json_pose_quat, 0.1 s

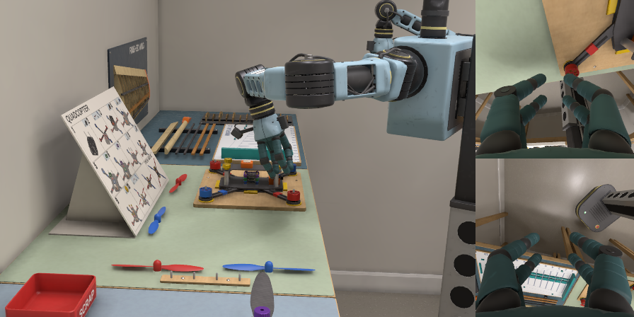R 325 -423 254, 0 0 -100, -70 71 0, 42, tips 19 -29 131, 19 29 131, -19 29 131, -19 -29 131. L 303 293 109, -33 -10 -94, 27 -96 1, 24, tips 19 20 131, 19 -20 131, -19 -20 131, -19 20 131. Base. Camera -367 1554 509, 51 -82 -26, -84 -54 2
{"right": {"position": [0.325, -0.423, 0.254], "rotation": [0.001, -0.379, 0.925, 0.000], "gripper": 0.042, "thumb": [0.019, -0.029, 0.131], "index": [0.019, 0.029, 0.131], "middle": [-0.019, 0.029, 0.131], "ring": [-0.019, -0.029, 0.131]}, "left": {"position": [0.303, 0.293, 0.109], "rotation": [0.028, 0.976, 0.134, -0.172], "gripper": 0.024, "thumb": [0.019, 0.020, 0.131], "index": [0.019, -0.020, 0.131], "middle": [-0.019, -0.020, 0.131], "ring": [-0.019, 0.020, 0.131]}, "base": [0.000, 0.000, 0.000]}

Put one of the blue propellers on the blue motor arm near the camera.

{"right": {"rotation": [0.001, -0.379, 0.925, -0.001], "thumb": [0.019, -0.030, 0.131]}, "left": {"position": [0.260, 0.372, 0.104], "rotation": [0.028, 0.970, 0.165, -0.175]}}
